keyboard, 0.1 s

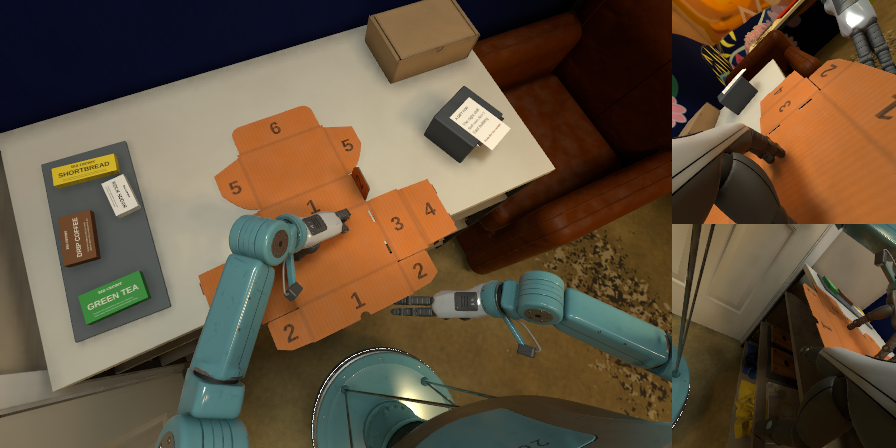R 275 751 61, 1 100 0, -100 1 8, 96, tips 24 25 125, 26 143 98, 5 153 102. L 25 690 193, 0 100 3, -82 2 -57, 96, tips 16 11 123, 22 -103 125, 2 -109 124. Base. Camera 1454, 8 95 32, 100 -8 0

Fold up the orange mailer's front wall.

R> a2 r11 w4 L> x9 middle 0 1 0
